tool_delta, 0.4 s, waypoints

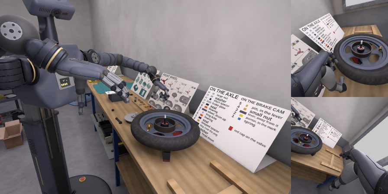R -108 156 383, 25 97 7, 93 -26 27, 96, tips 15 -11 124, 21 103 125, 4 105 126, -13 105 122, -28 103 103. L 96 366 955, -18 91 -36, -88 1 47, 30, tips 17 -15 107, 16 -78 108, 6 -43 74, -10 -40 66, -21 -39 59. Base. Camera 523, 1 34 94, 100 -2 0

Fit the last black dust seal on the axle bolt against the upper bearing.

R499500500t500500500i500502500m501500500r500501500l500500500 L393626490517496460498t500498499i500502499m500500500r500500500l500500499 B500500499
